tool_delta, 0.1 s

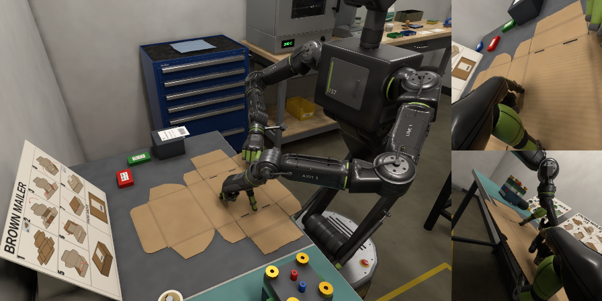R 93 681 873, -10 86 -50, -17 -51 -85, 25, tips 18 19 106, 17 74 107, 6 43 74, -10 40 66, -21 39 59. L 17 675 703, -2 100 -1, 89 1 -46, 74, tips 15 15 122, 15 -105 124, 6 -43 74, -10 -40 66, -21 -39 60. Base. Camera 687, -2 56 83, 100 3 0

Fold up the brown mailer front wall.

R492518484519500500499t499501500i500499500r500500500l501500500 L501503512499501500485t501487504i501513504m500500500r500500500l500500500 B500500500
